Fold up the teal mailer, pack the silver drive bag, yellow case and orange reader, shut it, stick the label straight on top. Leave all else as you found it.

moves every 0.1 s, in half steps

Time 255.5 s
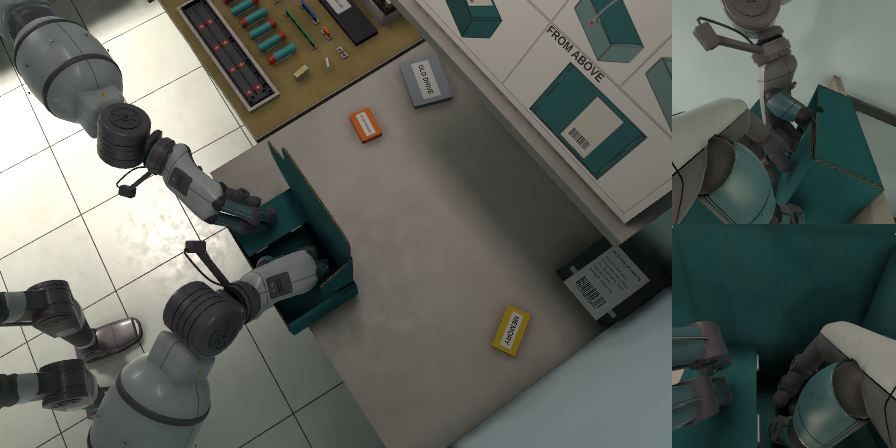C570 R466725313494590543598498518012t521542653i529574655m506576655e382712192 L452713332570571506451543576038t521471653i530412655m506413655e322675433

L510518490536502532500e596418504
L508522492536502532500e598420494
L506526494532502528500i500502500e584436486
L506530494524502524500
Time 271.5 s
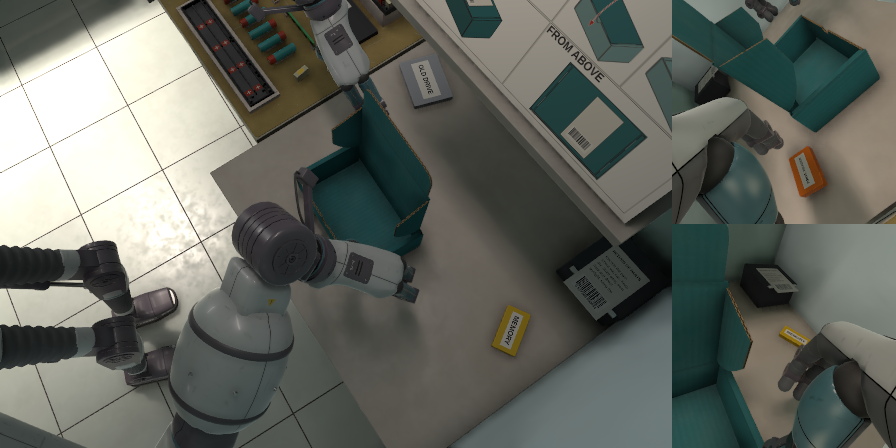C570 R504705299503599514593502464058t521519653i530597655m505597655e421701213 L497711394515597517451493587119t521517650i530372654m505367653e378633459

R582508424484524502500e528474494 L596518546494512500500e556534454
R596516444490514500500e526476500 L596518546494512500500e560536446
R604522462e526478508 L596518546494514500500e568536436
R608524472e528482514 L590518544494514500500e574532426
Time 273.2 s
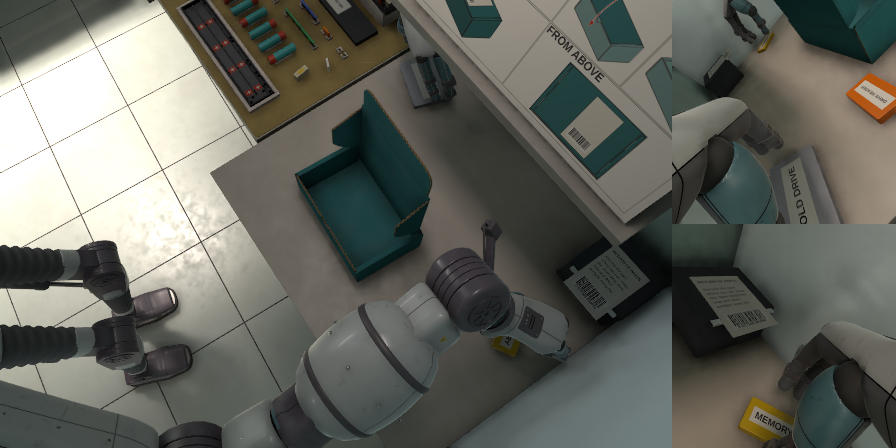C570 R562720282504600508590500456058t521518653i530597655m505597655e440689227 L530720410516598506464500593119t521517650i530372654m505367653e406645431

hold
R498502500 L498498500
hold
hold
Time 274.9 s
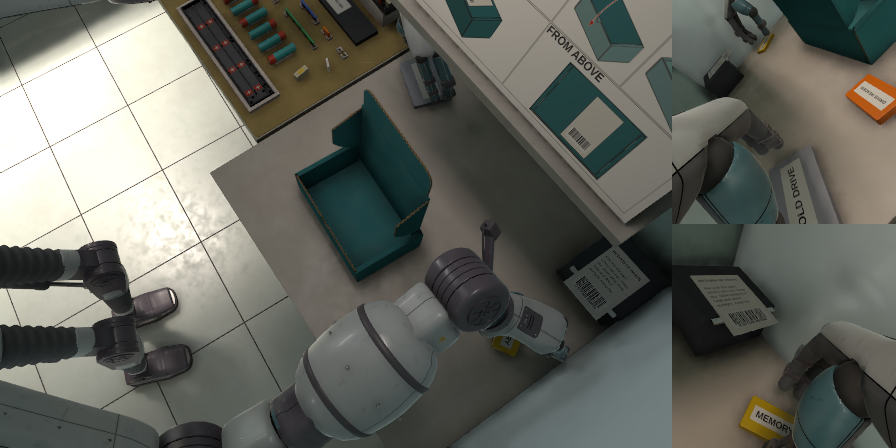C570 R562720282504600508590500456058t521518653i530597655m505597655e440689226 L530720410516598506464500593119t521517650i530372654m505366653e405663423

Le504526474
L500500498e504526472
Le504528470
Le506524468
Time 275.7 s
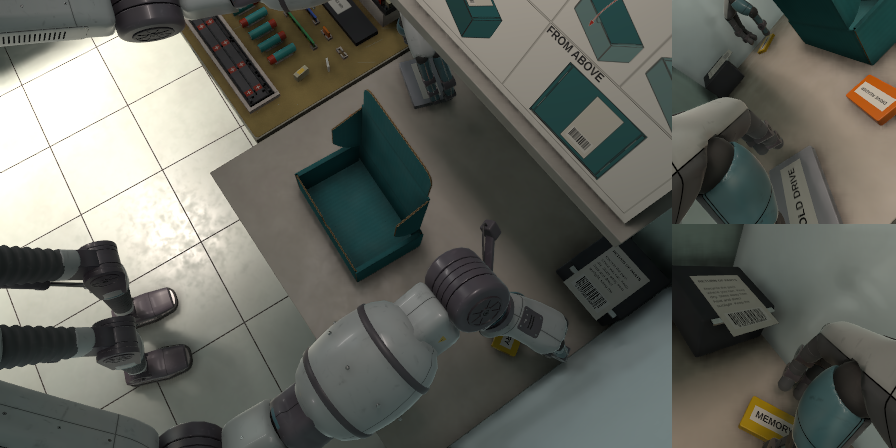C570 R562720282504600508590500456058t521518653i530597655m505597655e440689226 L530720410516598506464500593119t521517650i530372654m505366653e407672412

L500500500
hold
hold
L500522510
L498542518t500499501i500499500m501502501
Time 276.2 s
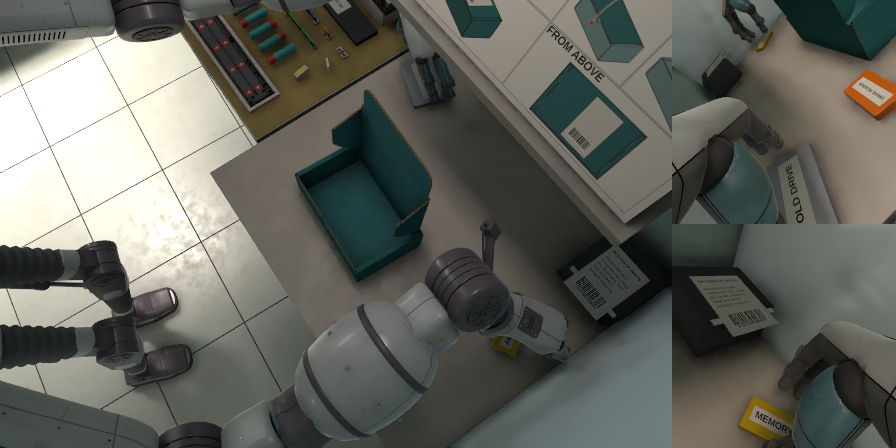C570 R562720282504600508590500456058t521518653i530597655m505597655e440689226 L530723411516598507464500593119t521517650i530372654m505366653e407672412

L498540514t500496502i500499500m501505502
L500524506i500501500m500501500
L500514502i500506502m500501500
L500508500t500495501m500501500
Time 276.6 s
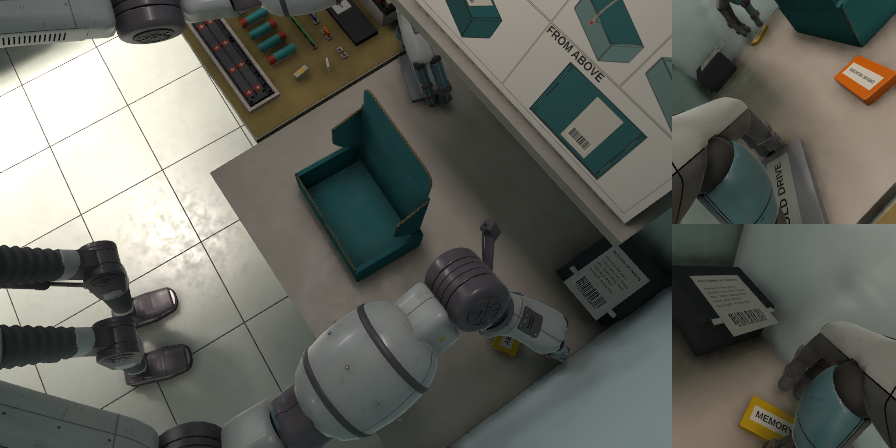C570 R562720282504600508590500456058t521518653i530597655m505597655e440689226 L529728412516599506464500593119t521513652i530376655m506369654e407672411

Lt500495501i500501500
Lt500492502i500506501m500506501
Lt500491503i500509501m500507501
Lt500491503i500507500
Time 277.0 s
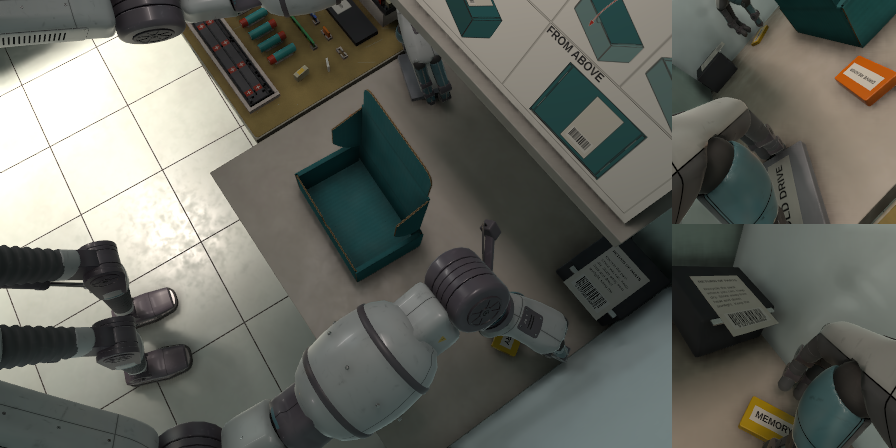C570 R562720282504600508590500456058t521518653i530597655m505597655e440689226 L529728412516598506464500593110t521510653i529382657m506375655e407672411

Lt500488503m500504500
L500494500
L500478500t501489502i500506500m500502500
L502464500t501488503i500509501m500503501
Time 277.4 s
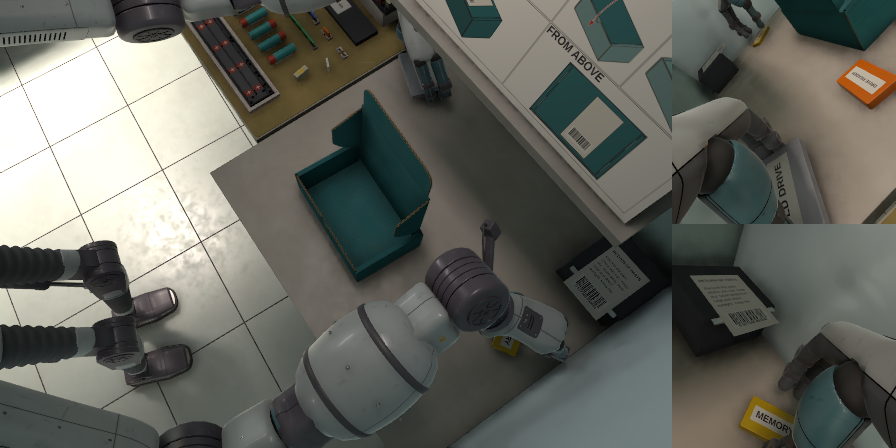C570 R562721282504600508590500456058t521518653i530597655m505597655e440689226 L529725412516598507464500593108t521506654i530380655m506376655e407672412

L502456500i500510501m500504500
L500466498
hold
L500498500
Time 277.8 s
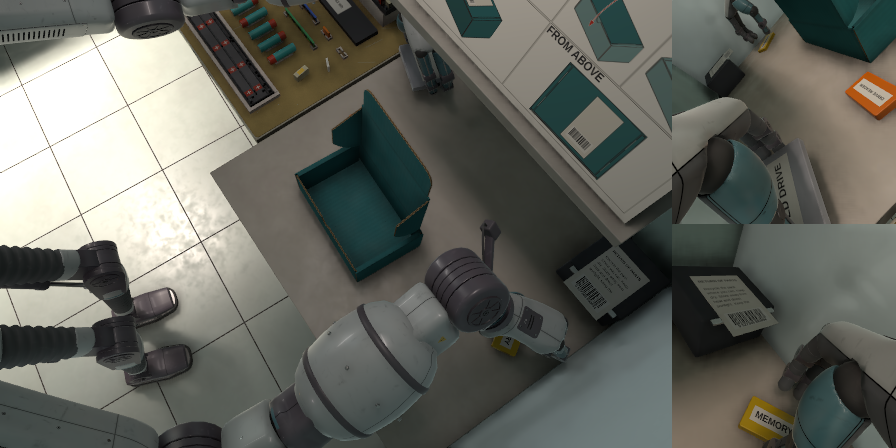C570 R562720282504600508590500456058t521518653i530597655m505597655e440689226 L529719412516598507464500593107t521507654i530382655m506378654e407671413

hold
hold
hold
Lt500493500i500504500m500502500
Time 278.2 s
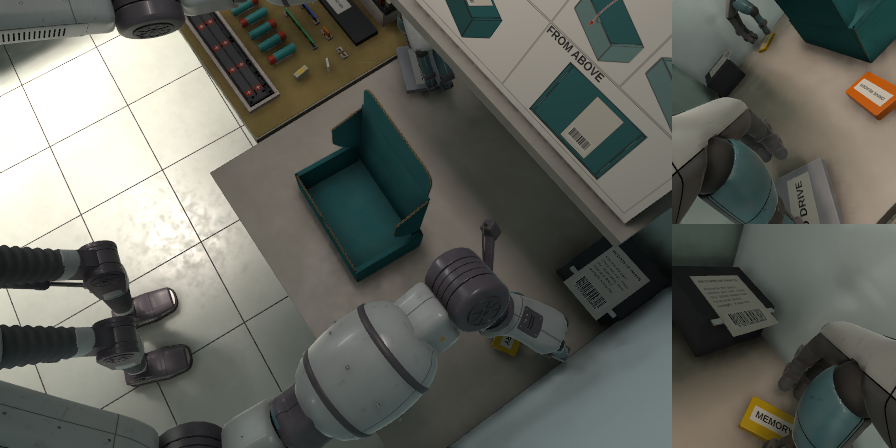C570 R562720282504600508590500456058t521518653i530597655m505597655e440689226 L530719412516598506464500593090t522495656i530390656m506380654e407671413

L498500500t500496500
Lt499513497i500495499m500503500
Lt500511497i500497499m500505500
Lt500505497i500499499m500505500
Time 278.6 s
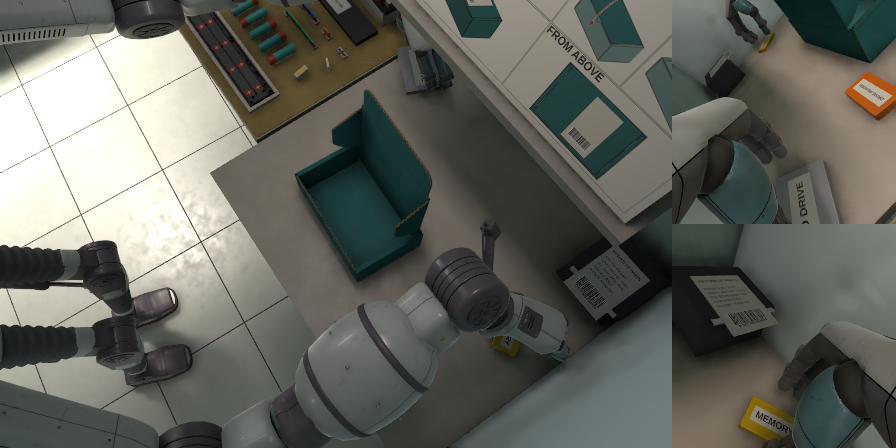C570 R562720282504600508590500456058t521518653i530597655m505597655e440689226 L529719412516598506464500593096t521503654i530388655m506384654e407671413

Lt500495499m500505500
Lt499500500i500499500m500501500
Lt500494501i500505500m500505500
Lt500497500i500501500m500502500
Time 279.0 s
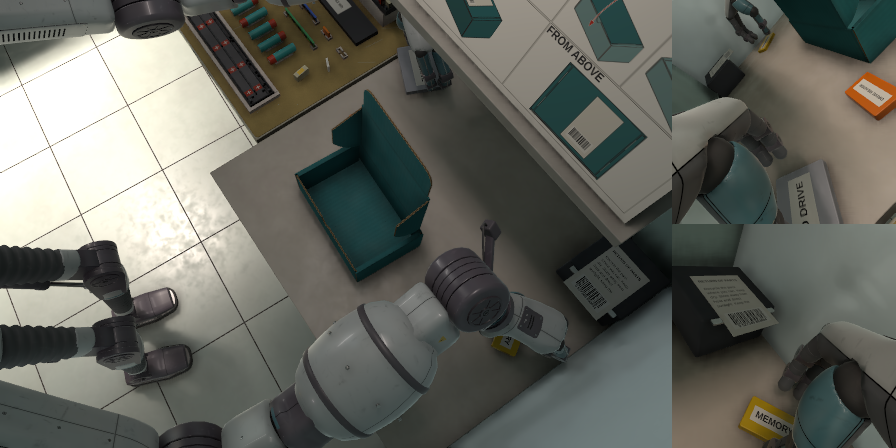C570 R562720282504600508590500456058t521518653i530597655m505597655e440689226 L529719412516598506464500593091t521500654i530389655m506387654e407671413

Lt500498500
Lt500499499i500498500
Lt500502500i500498500
L498504504500504500500t500506499i500493500m500494500
L496506506500506500500t500514499i500485499m500485500
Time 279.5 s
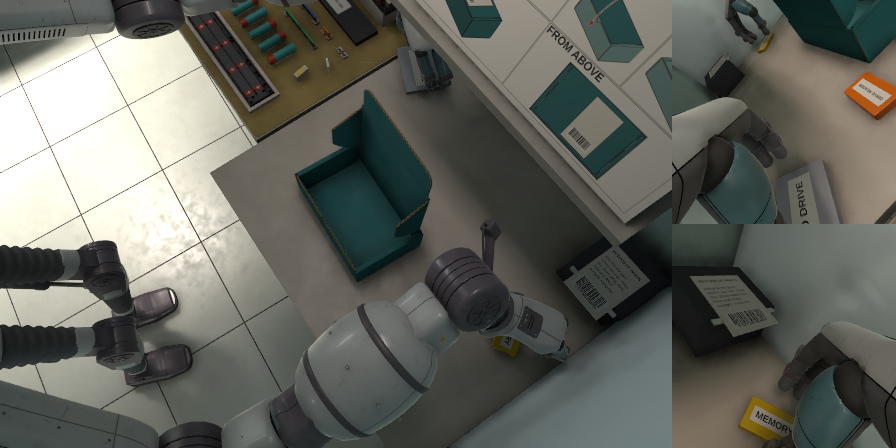C570 R562720282504600508590500456058t521518653i530597655m505597655e440689226 L529719412516598506465500594090t521498653i530388655m506388654e407671413

L496508508500506498500t500517498i500482498m500480499
L498508508500506498500t500514498i500486498
L498508508500506500500i500492498
L498506506500508500500t500502499
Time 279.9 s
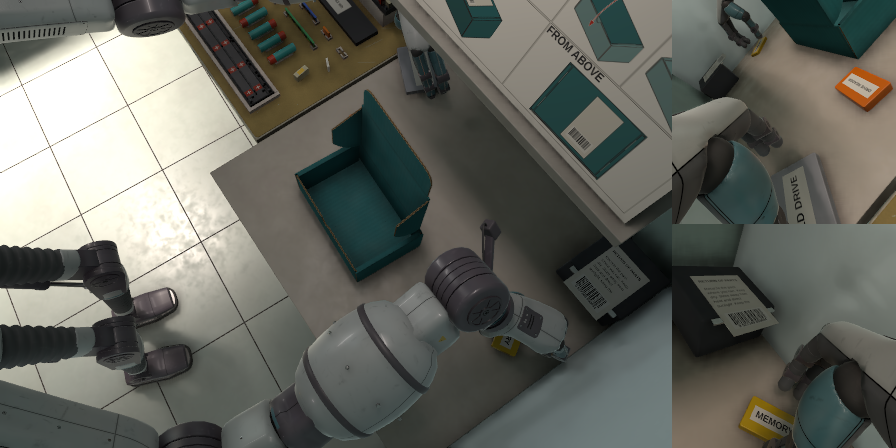C570 R562720282504600508590500456058t521518653i530597655m505597655e440689226 L529721414517598506469500595119t521515651i530369653m506369654e408670413

L496506508500508500500
L496506508502506500500
L496508508502506500500
L496510506500506498500
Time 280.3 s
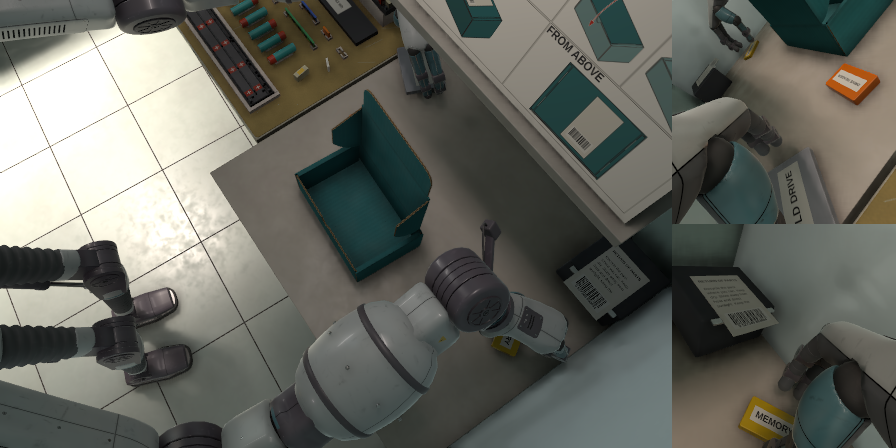C570 R562720282504600508590500456058t521518653i530597655m505597655e440689226 L528722416518598505475499597119t521516651i530368652m506368654e409668413

L498516504
L498522502t500498501i500502501m500502501
L500522500i500501500m499500500
L500518500t500493502i500504501m500502500
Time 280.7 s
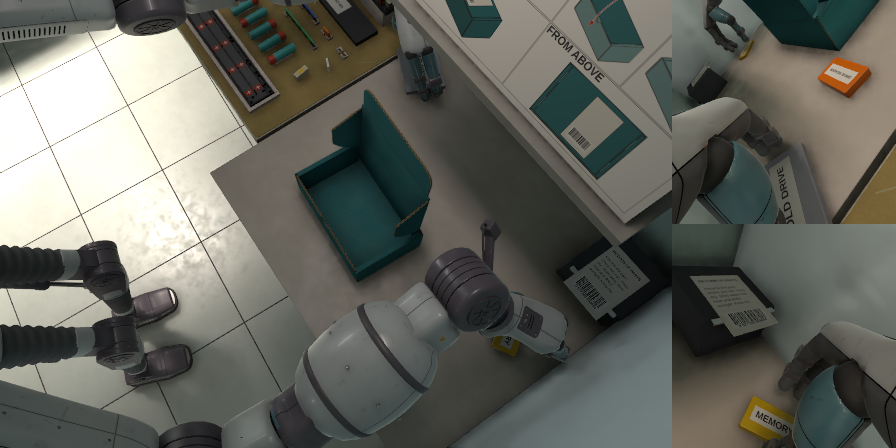C570 R562720282504600508590500456058t521518653i530597655m505597655e440689226 L527726416519598505476500597119t521515651i530369653m506369654e409668412

L500512500t500498501i500502501m500501501
Lt500496501m500501501
Lt500502500i500501501
Lt500495501i500501500m500502500
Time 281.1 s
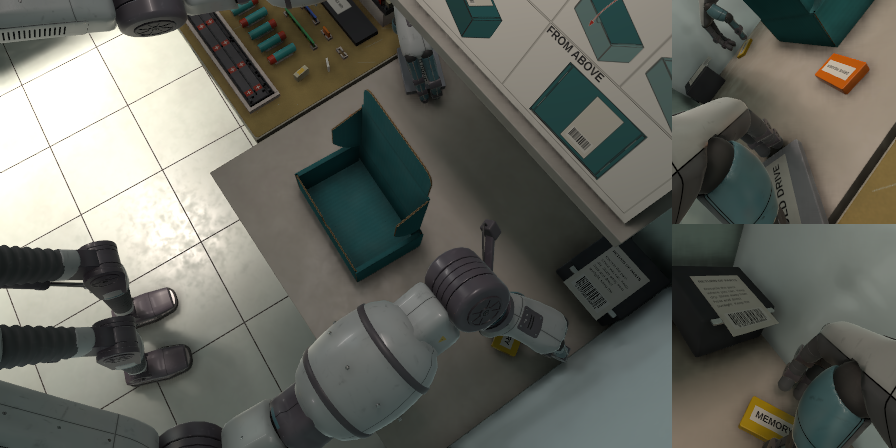C570 R562720282504600508590500456058t521518653i530597655m505597655e440689226 L528728416519598505476500597119t521511653i530371654m506370655e409668412

Lt500492501i500503501m500506500
Lt500488501i500505501m500509500
Lt500496501i500507500m500511500
Lt500502501i501500500m500499500
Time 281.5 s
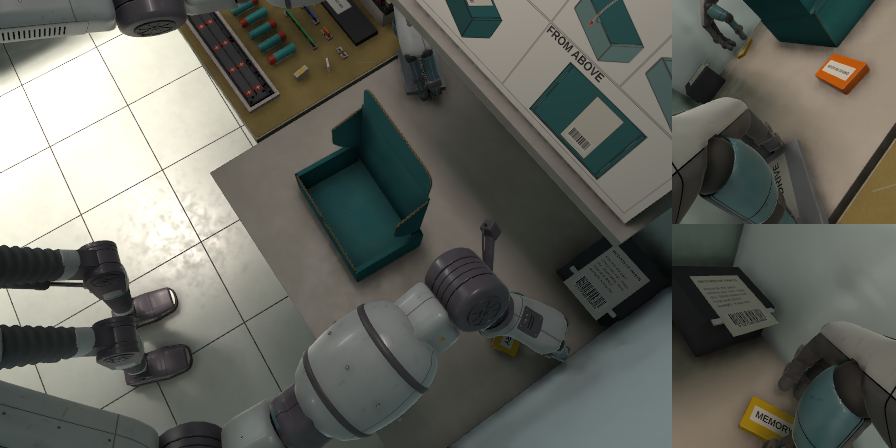C570 R562720282504600508590500456058t521518653i530597655m505597655e440689226 L527728416519598505476500597110t521507652i529376656m506376654e409668412

Lt500497502i500499500m500499500
Lt500494502
Li500502500m500502500
Lt500495501i500503501m500503500
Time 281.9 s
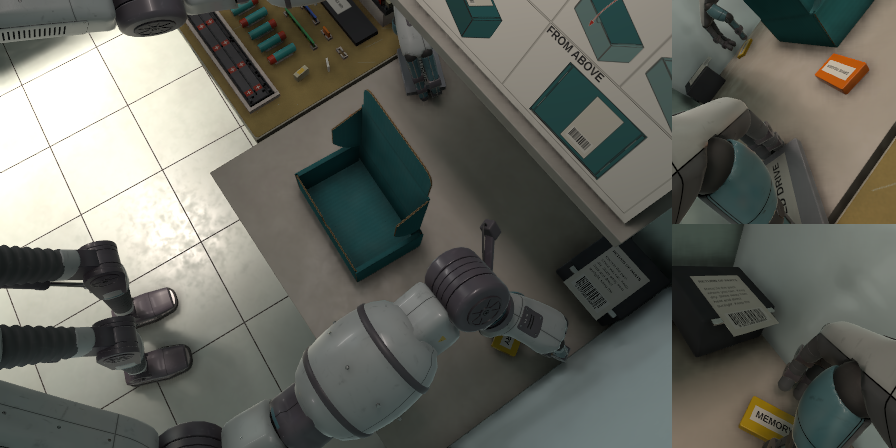C570 R562720282504600508590500456058t521518653i530597655m505597655e440689226 L527728416519598505476500597110t521506654i530376655m506375654e409668412

Lt500495501i500503501m500504500
L500498500t500492501
L500482498t500491502i500503501
L498466494t500491502i500504501m500504501
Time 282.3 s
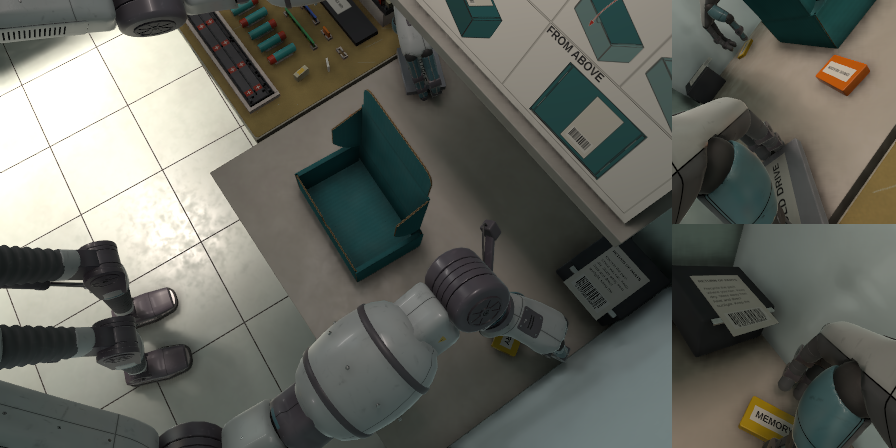C570 R562721282504600508590500456058t521518653i530597655m505597655e440689226 L527727416519598505476500597108t521505654i530377656m506376654e408669413

L496458492t500490502i500506501
L496462494m500505500
L498478496t500488501i500506501
L500492498
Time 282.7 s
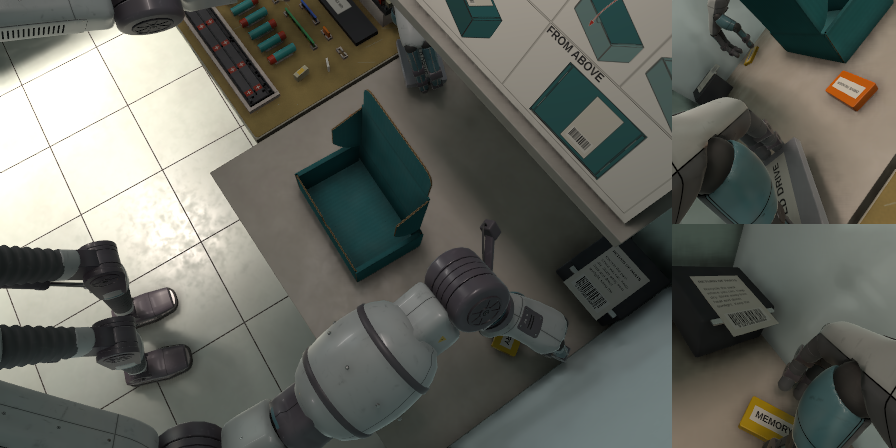C570 R562720282504600508590500456058t521518653i530597655m505597655e440689226 L527719415519598505476500597107t521505654i530378655m506376654e407670414

hold
Lt500488502i500507502m500506501
hold
hold
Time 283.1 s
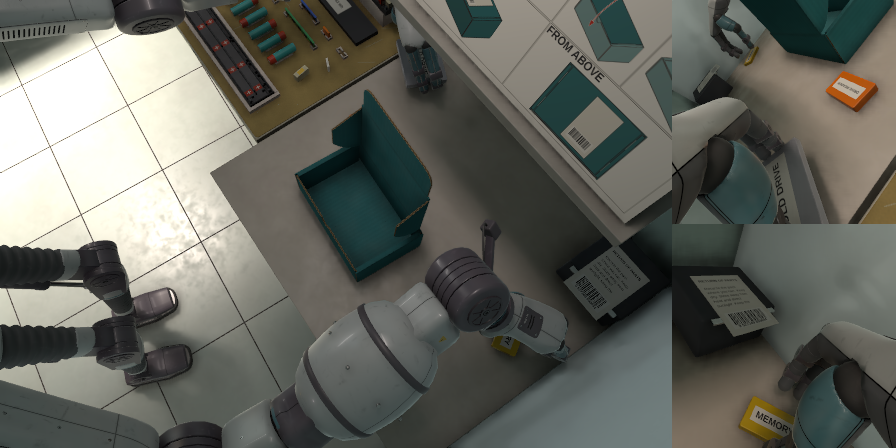C570 R562720282504600508590500456058t521518653i530597655m505597655e440689226 L527719415519598505476500597107t521504654i530377656m506376655e407670414

L482496490500498500500
L456490474500494500500
L436490464500490500500
L422484454500488500500
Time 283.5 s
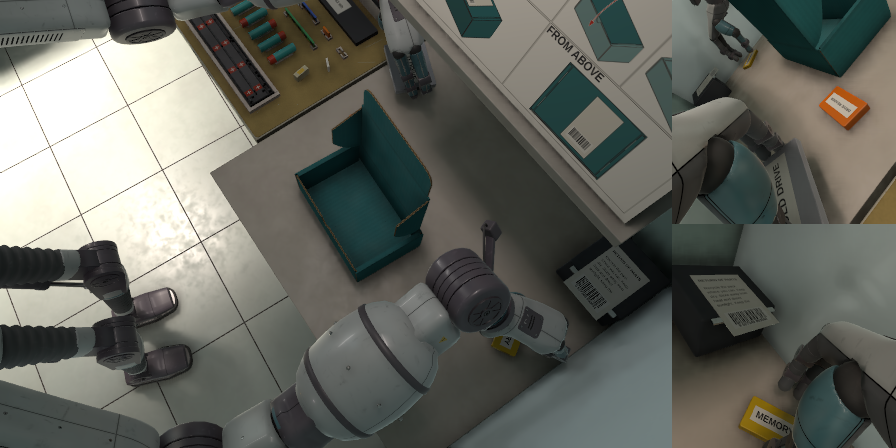C570 R562721282504600508590500456058t521518653i530597655m505597655e440689226 L519717410519598506472499596107t521504654i530377656m506376655e397681417

L406480444498486502500
L396480438498484502500
L394480438498484502500
L394478438498484502500
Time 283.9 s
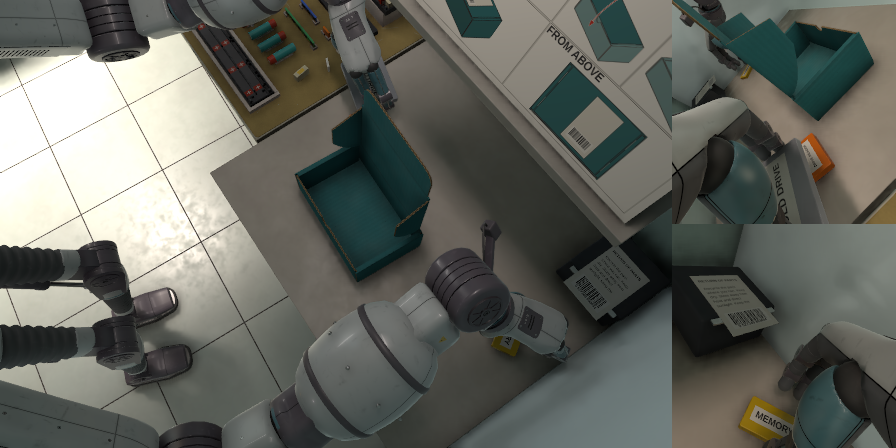C570 R562720282504600508590500456058t521518653i530597655m505597655e440689226 L497713398518598508461499592107t521504654i530377656m506376655e378698421

L394478438498484502500
L392480436498484502500
L392480436498484502500
L400478430498484502500
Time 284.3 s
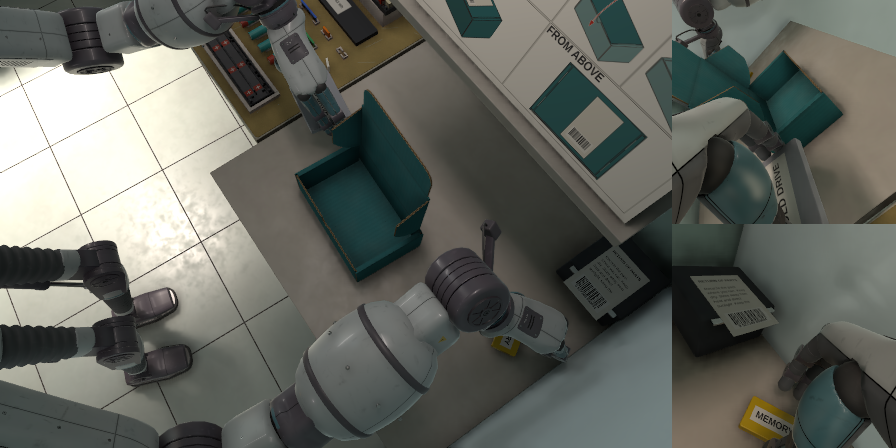C570 R562720282504600508590500456058t521518653i530597655m505597655e440689226 L474708384517598510450500586107t521504654i530377656m506376655e360709421

L410478424498484502500
L446484410498488502500e486528464
L502492396e534520444
L544498388e566508434
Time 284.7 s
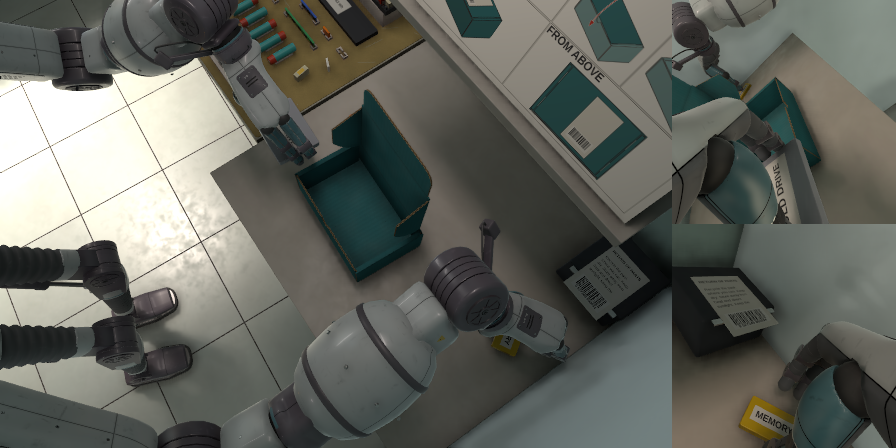C570 R561720282504600508590500456058t521518653i530597655m505597655e440689226 L463705365516598511442500582107t521504654i530377656m506376655e357715414

L560502390500500502500e576498432
L564500392e574488442
L562498392e576470472
L562500408e572454502
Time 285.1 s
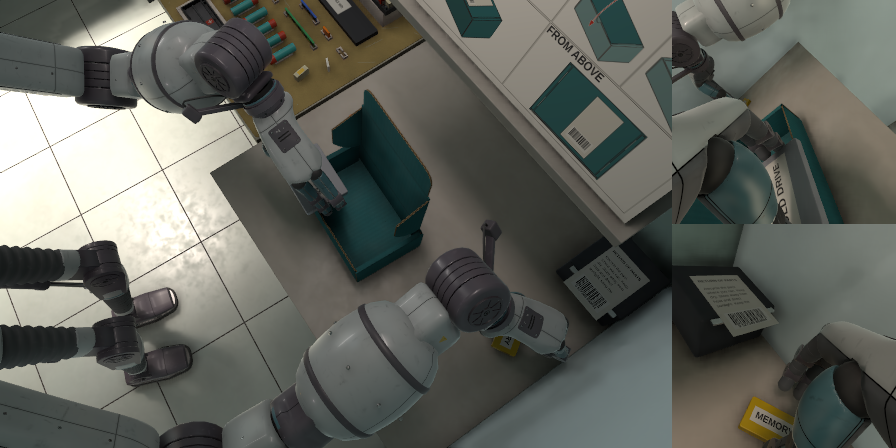C570 R562721282504600508590500456058t521518653i530597655m505597655e440689226 L475705344514598511442499581107t521504654i530377656m506376655e374711403

L566508438e562454506
L564522472e542458518
L554542500e518476520
L536558516
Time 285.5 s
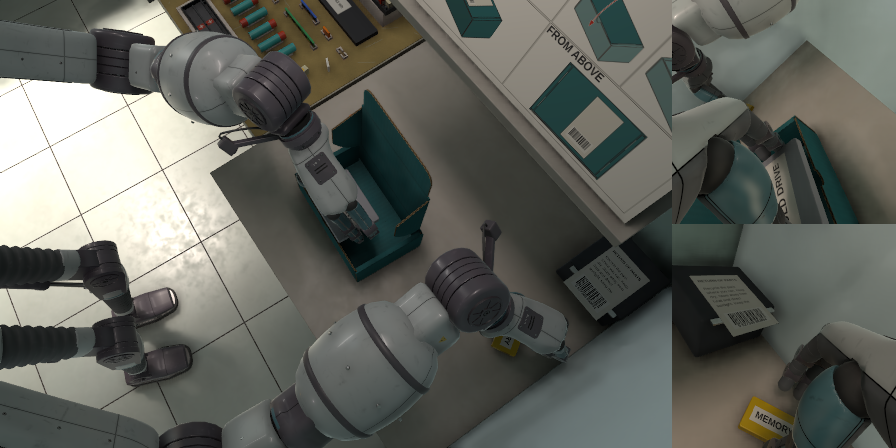C570 R562721282504600508590500456058t521518653i530597655m505597655e440689226 L489710333514598512442499582107t521504654i530377656m506376655e384702405

L516570514
L504566506
L502548502
L502534502
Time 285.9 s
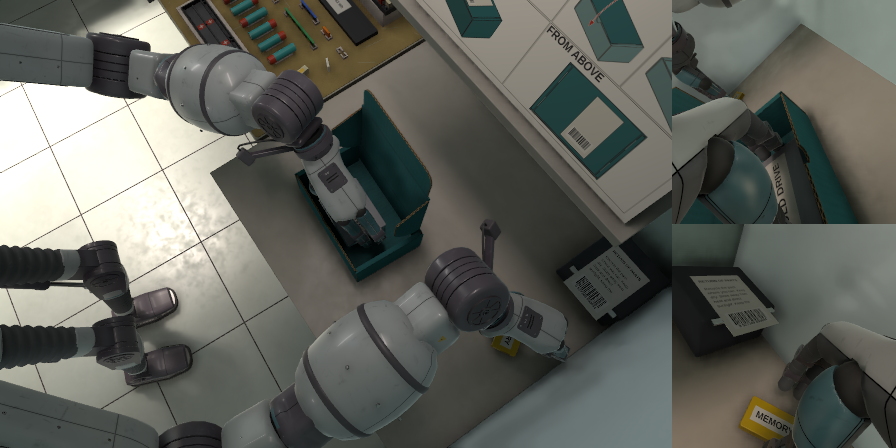C570 R562720282504600508590500456058t521518653i530597655m505597655e440689226 L492723334514598511442500582107t521504654i530377656m506376655e380706405

L500528502
L498522500t499494501i500503501m500503500
Lt500499500i500501500m500501500
L500502500t500501500i500499500m500499500
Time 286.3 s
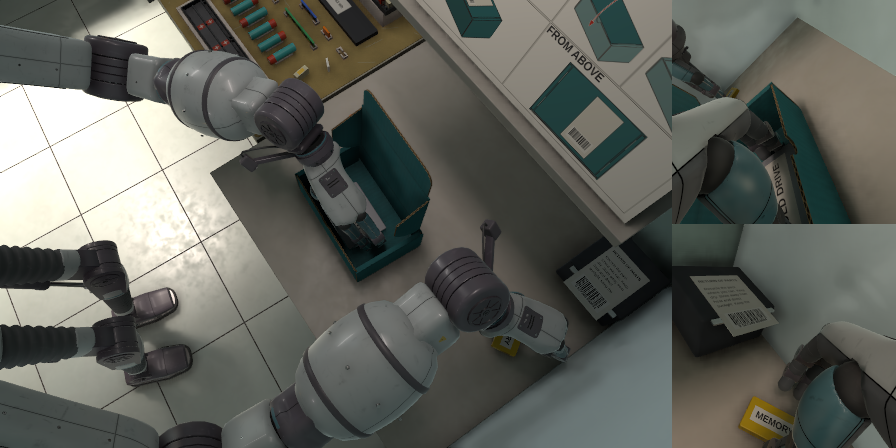C570 R562720282504600508590500456058t521518653i530597655m505597655e440689226 L492727334515598511442500582108t521505654i530377656m506376655e378707405

hold
Lt500501500i500499500m500499500
Li500499500m500498500
Li500499500
Li500499499
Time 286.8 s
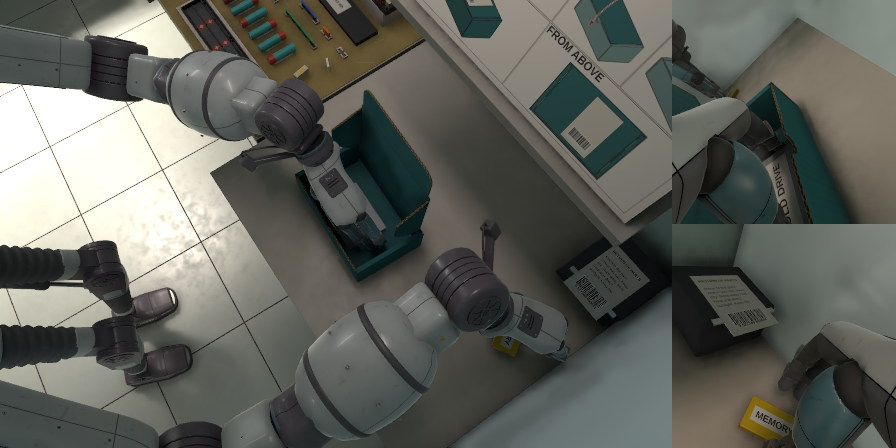C570 R562720282504600508590500456058t521518653i530597655m505597655e440689226 L492727334515598511442500582112t521507654i530375655m506374655e378707405

hold
hold
Li500496499
hold
